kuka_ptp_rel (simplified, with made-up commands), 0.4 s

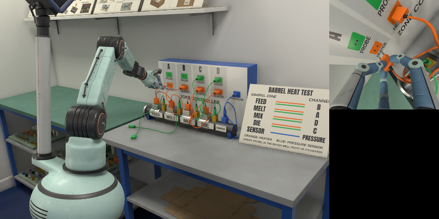R joints -32 38 75 -83 32 -86, 697 303 1003, 83 -4 -55, -55 -2 -83, 15, tips 0 -2 143, 22 10 145, -19 10 146. Torso joints 215. Base. Camera -675 -977 1443, 70 65 -30, 66 -75 -7

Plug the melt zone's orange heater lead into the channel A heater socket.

PTP_REL {A1 0.42, A2 3.17, A3 -4.30, A4 -0.69, A5 -0.08, A6 0.54}
GRIP(11.1)
SET_thumb({thumb_x 0.0, thumb_y -0.7, thumb_z 1.4})
SET_index({index_x -1.0, index_y 0.1, index_z -1.0})
SET_middle({middle_x 1.0, middle_y 0.6, middle_z -0.6})
